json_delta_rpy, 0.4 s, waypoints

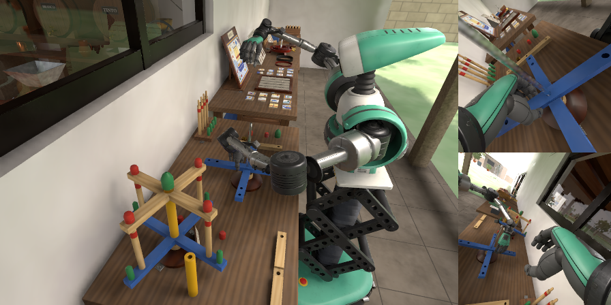R 475 -270 434, 3 47 -88, 31 83 46, 46, tips 15 16 124, 21 77 125, 4 77 125, -12 78 122, -28 79 109. L 459 57 84, -4 0 -100, 6 100 -1, 24, tips 15 -26 124, 20 -66 125, 4 -65 125, -13 -65 122, -27 -63 109. Base. Camera 317 978 774, 17 -81 -56, -98 -22 2

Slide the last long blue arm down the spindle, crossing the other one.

{"right": {"position": {"x": -0.2, "y": 0.1, "z": 0.1}, "thumb": {"thumb_x": 0.1, "thumb_y": -0.4, "thumb_z": 0.0}, "middle": {"middle_x": 0.0, "middle_y": 0.1, "middle_z": 0.0}, "ring": {"ring_x": 0.0, "ring_y": 0.2, "ring_z": 0.0}, "little": {"little_x": 0.1, "little_y": -0.6, "little_z": 0.0}}, "left": {"position": {"x": 0.2, "y": -0.9, "z": -9.4}, "grip": 0.09, "thumb": {"thumb_x": -0.8, "thumb_y": -28.2, "thumb_z": -10.0}, "index": {"index_x": -0.5, "index_y": 14.4, "index_z": -4.6}, "middle": {"middle_x": 0.4, "middle_y": 8.9, "middle_z": -3.1}, "ring": {"ring_x": 0.6, "ring_y": 5.6, "ring_z": -1.7}, "little": {"little_x": 0.1, "little_y": 0.0, "little_z": 0.0}}, "base": {"forward": -0.1, "left": 0.0, "turn_left": 0.0}}
